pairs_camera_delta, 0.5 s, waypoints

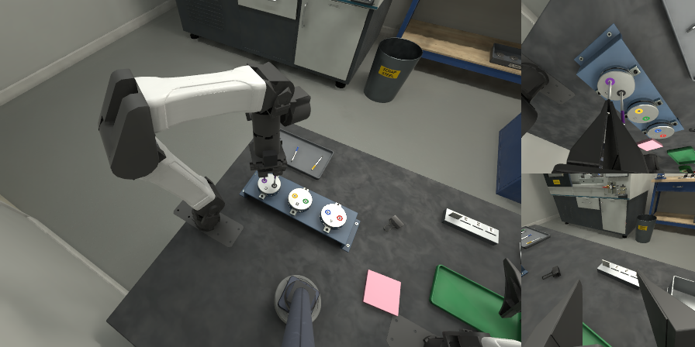R 542 179 489, -5 -65 76, 99 -15 -6, 75. L 11 -11 635, 4 76 65, 99 -12 9, 4. Camera 633, 0 -56 -83

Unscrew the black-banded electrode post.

R: position x=+0 y=+0 z=+0 | L: position x=+1 y=+0 z=+0 rotation rx=+0.4 ry=-25.9 rz=-37.7 grip=-3
